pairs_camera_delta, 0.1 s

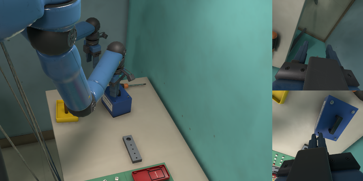R -98 11 1464, -8 78 62, 48 -52 71, 8. L -233 -149 1742, -9 77 63, -61 -55 58, 55. Base. Camera 1076, 9 -77 -63

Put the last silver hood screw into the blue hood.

R: position x=-3 y=+10 z=+13 rotation rx=+0.5 ry=-0.9 rz=-0.5 grip=-8 | L: position x=+0 y=+0 z=+0 | base forward=+0 left=+0 turn_left=+0.0
